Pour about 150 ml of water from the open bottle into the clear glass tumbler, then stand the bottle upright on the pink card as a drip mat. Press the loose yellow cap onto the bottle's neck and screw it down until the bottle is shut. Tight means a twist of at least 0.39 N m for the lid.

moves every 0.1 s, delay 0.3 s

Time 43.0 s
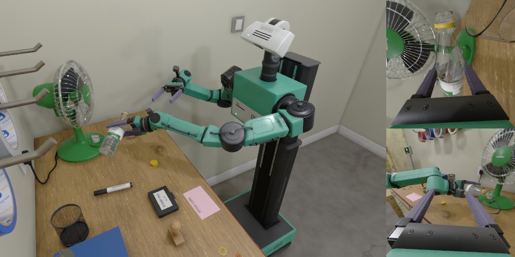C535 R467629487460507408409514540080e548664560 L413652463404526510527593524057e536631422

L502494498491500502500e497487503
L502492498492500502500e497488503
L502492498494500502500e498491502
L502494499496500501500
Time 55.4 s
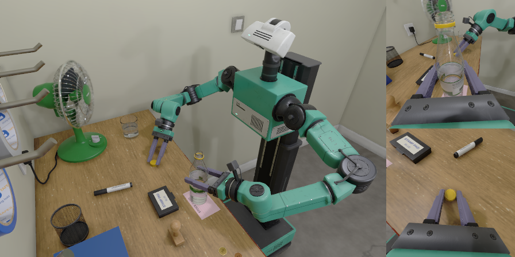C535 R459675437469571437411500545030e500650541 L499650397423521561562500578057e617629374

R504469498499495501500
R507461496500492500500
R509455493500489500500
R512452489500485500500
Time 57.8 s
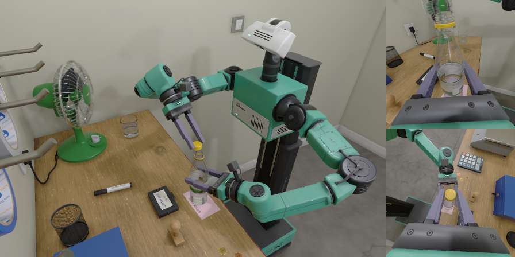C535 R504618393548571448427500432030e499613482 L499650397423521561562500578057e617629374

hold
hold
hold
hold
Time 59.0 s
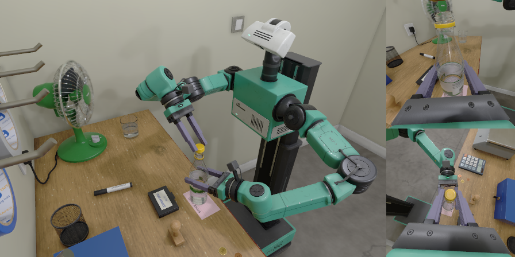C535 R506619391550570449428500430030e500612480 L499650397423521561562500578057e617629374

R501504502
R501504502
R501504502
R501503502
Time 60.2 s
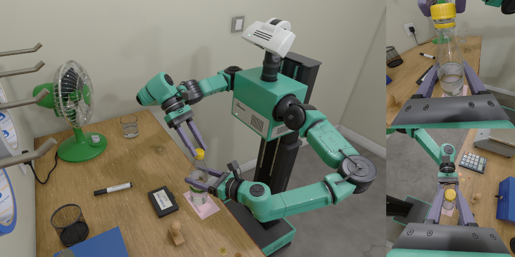C535 R506623391549570449428500431030e499616481 L499650397423521561562500578057e617629374

R499501501500517500500
R499501501500518500500
R499501501500518500500
R499501501500518500500
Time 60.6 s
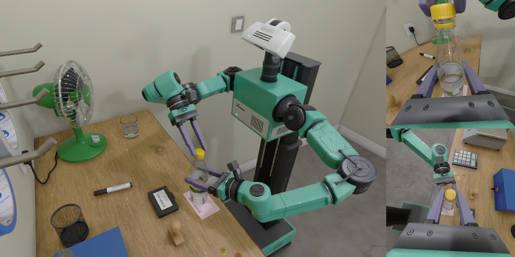C535 R505623391538570440416500446030e497621485 L499650397424521561562500578057e617629374

R499501501500518500500
R498501501500519500500
R498501501500519500500
R498501501500518500500e500499500
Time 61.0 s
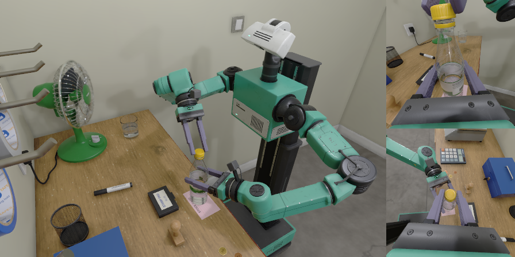C535 R505623391521570432405500470030e494624490 L499650397424521561562500578057e617629374

R498501501500518500500
R499501501500519500500
R499501501500519500500 L501499502500500500500
R498501501500519500500
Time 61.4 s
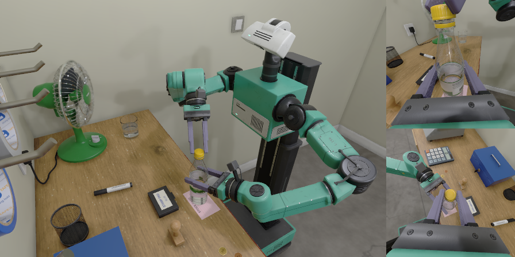C535 R505623391503570429400500496030e493623491 L499650397423521561562500578057e617629374

R498501502500519500500
R498501502500518500500
R498501501500518500500
R498501501500519500500
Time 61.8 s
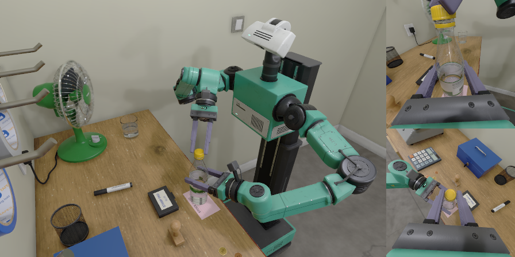C535 R504623391483570431403500524030e494620490 L499650397423521561562500578057e616629374

R499501502500519501500
R499501502500519500500
R498501502500519500500
R498501502500518500500
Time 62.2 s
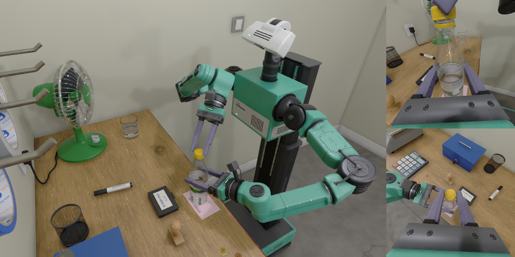C535 R504623391465571438413500549030e496616486 L499650397423521561562500578057e616629374

R499501502500518500500e513483487
R499501502500519500500e514478489
R499500503500517500500
R499500503500515500500e515483489
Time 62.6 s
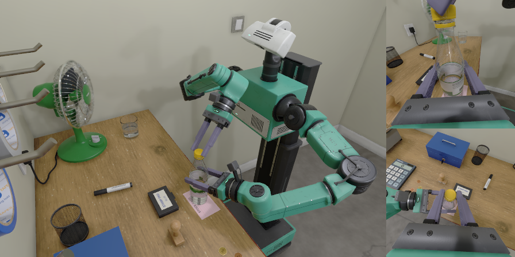C535 R503623392450571450429500571030e500611480 L499650397423521561562500578057e616629374

R499500502500513500500
R499499502500510500500e512489493
R499499502500505501500
hold
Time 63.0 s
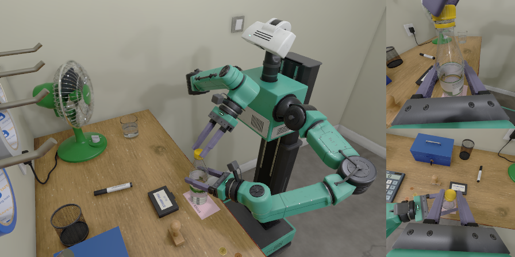C535 R503623392440571463448500586030e506602476 L499650397424521561562500578057e616629374

hold
R499499502500501500515
hold
R500499502500500501500
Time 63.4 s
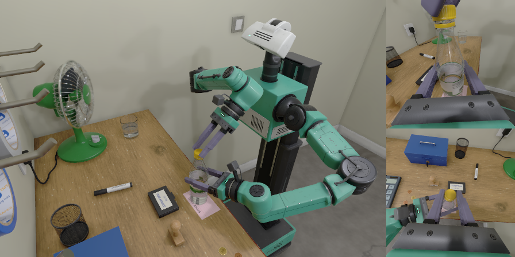C535 R503623392437571467454500589030e509600474 L499650397424521561562500578057e616629374

hold
R501499501500496501500
R501499501500490500500e490497510
R502499501500484500500
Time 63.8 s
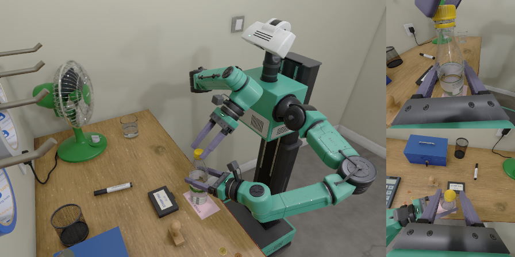C535 R503623392437571468454500589045e509600474 L499650397424521561562500578057e616629374

R502499501500478500500
R501499500500473499500
R501499500500470499500
R502499501500468500500
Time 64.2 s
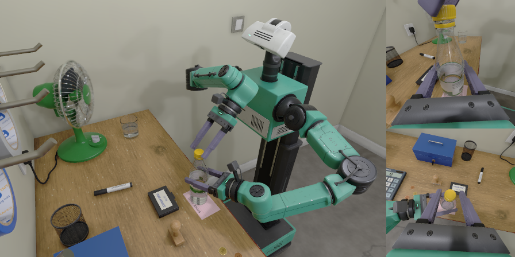C535 R503623392443570457439499579045e505599478 L499650397424521561562500578057e617629374

R502499501499467500500
R502499501500466500500
R502499501500466500500
R503499500500467500500
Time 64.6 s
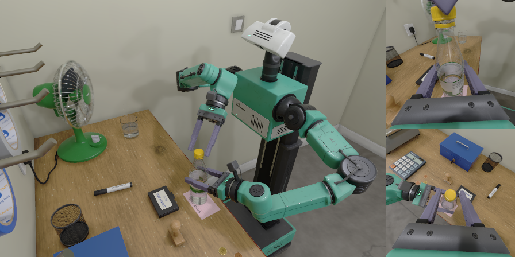C535 R504623391468571437410500544045e495605489 L499650397424521561562500578057e617629374

R503499501500467500500
R503499502500467500500
R502500502500467500500
R502500502499468500500
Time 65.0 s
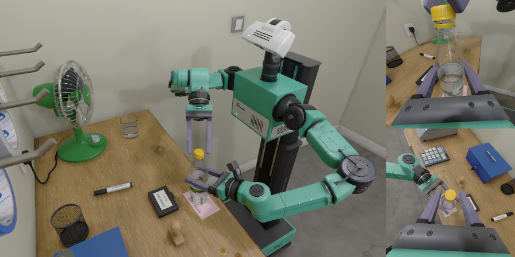C535 R505623391503571430400500496045e491614495 L499650397424521561562500578057e617629374

R503500502499471501500
R503500502499477501500
R502499502500482501500
R501499503500488500500
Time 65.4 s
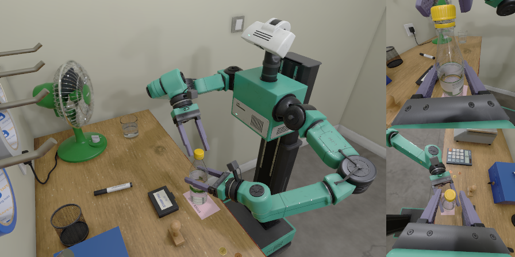C535 R505623391536570439413501450045e493617491 L499650397424521561562500578057e617629374

hold
hold
hold
R501499502500500501460
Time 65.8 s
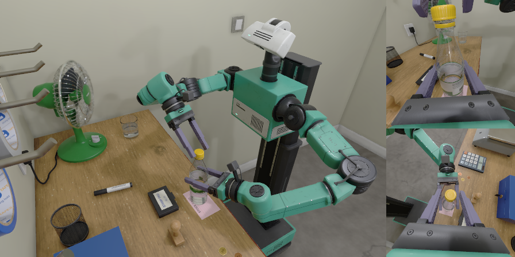C535 R506623391549570449427501431045e498614483 L499650397423521561562500578057e617629374

R501499501500500501460
R501499501500500500460
R501500502500500500490
R500500502500503500490
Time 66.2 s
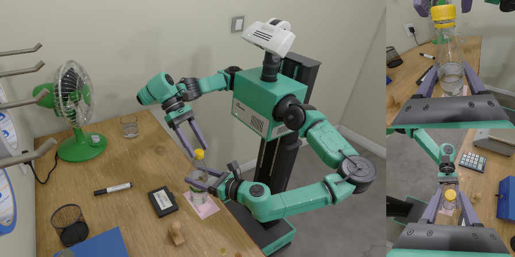C535 R506623392549571449427500431031e498614483 L499650397424521561562500578057e617629374

R500500501500508500490
R500500501500512500500
R499500501500516500500
R499500501499518500500
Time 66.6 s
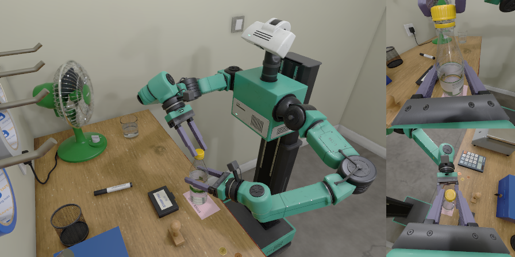C535 R506623391547571447425500434030e497614484 L499650397424521561562500578057e617629374

R499500501499518500500
R499500501500518500500
R499500501500519500500
R499500501500519500500
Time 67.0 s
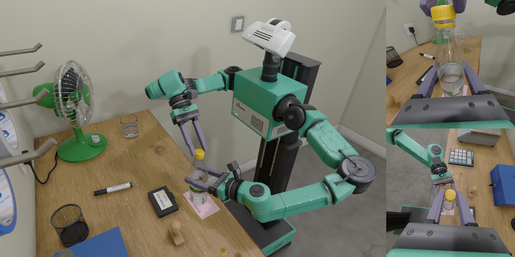C535 R505623391533571437411500454030e494617490 L499650397424521561562500578057e617629374

R499500501500519500500
R499500501500519500500
R499500501500519500500
R499500501500519500500
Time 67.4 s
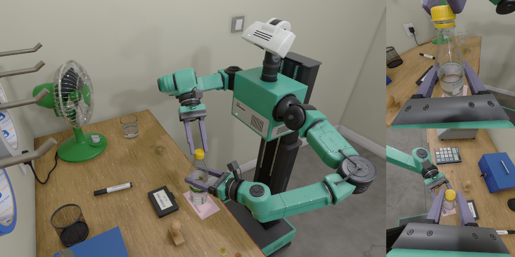C535 R505623391514571431402500480030e491617495 L499650397424521561562500578057e617629374

R499500501500519500500
R499500501500518500500e503492495
R499500502500518501500
R499500502500519501500
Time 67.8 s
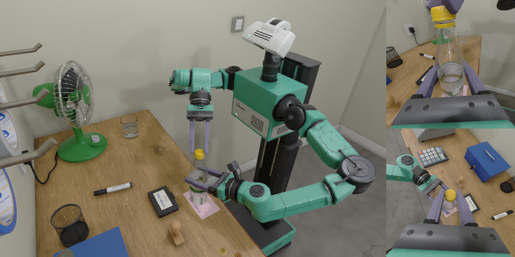C535 R504623391494571430400500509030e491612496 L499650397424521561562500578057e617629374

R499500502500519500500
R499500502500519500500
R499500502500519500500
R499500502500519500500
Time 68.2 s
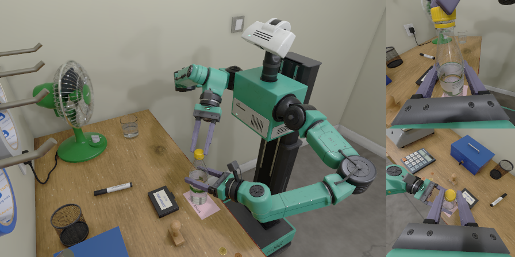C535 R504623391475571434407500536030e493608493 L499650397424521561562500578057e616629374

R499500502500519501500
R500500502500519501500
R500500502500519500500
R499500502500518500500
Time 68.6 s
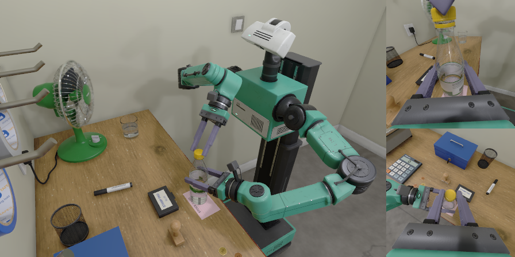C535 R504623391457571444421500561030e497602487 L499650397424521561562500578057e616629374

R500500502500517500500
R500500503500515501500
R500500502500512501500
R500500502500508500500
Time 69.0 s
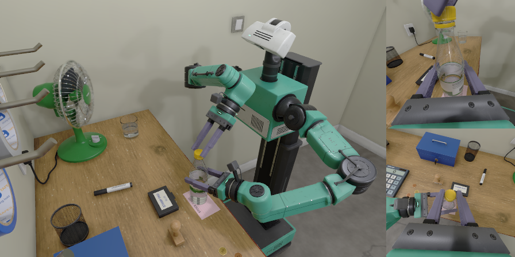C535 R503623392443571458441500581030e504598480 L499650397424521561562500578057e616629374

hold
hold
R500500502500500500515
hold
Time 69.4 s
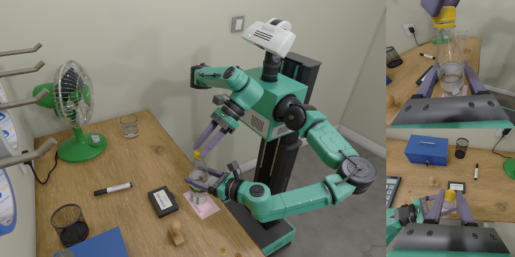C535 R503623392437571468454500589030e510596475 L499650397424521561562500578057e616629374

hold
hold
R501499501500498500500
R501498501500493500500
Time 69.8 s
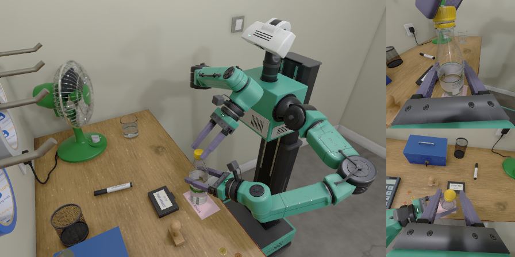C535 R503624392437571468455500589045e510596475 L499650397424521561562500578057e616629374

R501498501500486500500
R501499501500480500500
R501500501500475500500
R501499501500470500500
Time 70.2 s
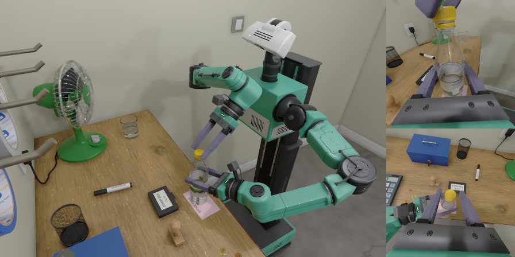C535 R503624392439571464448500586045e508596476 L499650397424521561562500578057e617629374

R502499501500467500500
R502499501500466500500
R502499500500466500500
R502499500500466500500
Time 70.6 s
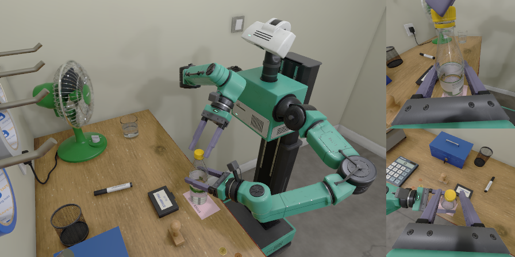C535 R504624391458571443419499559045e498601486 L499650397424521561562500578057e617629374

R502500501500466500500
R502500501500466500500
R503499502499467500500
R503499502499470500500
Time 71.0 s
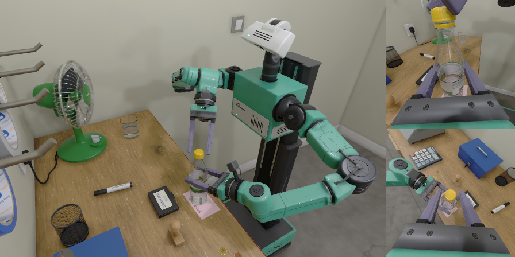C535 R504623391491571430401500512045e491610495 L499650397424521561562500578057e617629374

R502500502500473500500
R502500502500478500500
R502499502500484501500
R502499502499492501500
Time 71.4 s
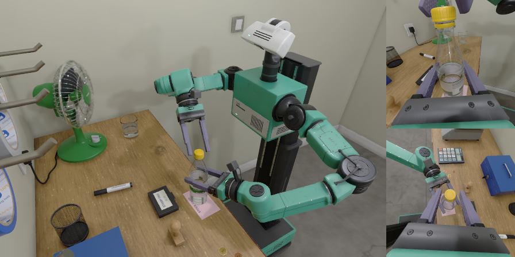C535 R505623391524570433406500466045e491616495 L499650397424521561562500578057e617629374

hold
R501499502500500500500
R500499502
hold
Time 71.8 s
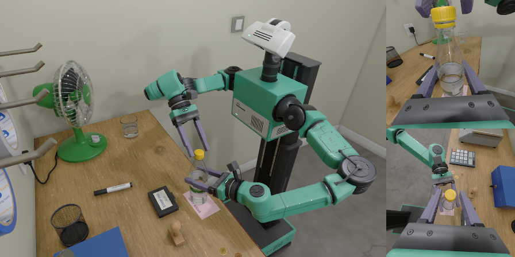C535 R505624391537570439415500448045e494616490 L499650397423521561562500578057e617629374

hold
hold
R501499502500500500460
R501499502500500500460
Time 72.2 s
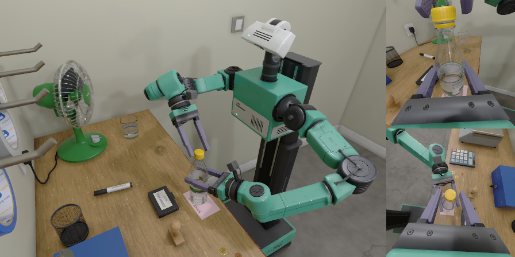C535 R505624391537570439415500448045e494616490 L499650397424521561562500578057e617629374

R501499501500500500460
hold
hold
hold
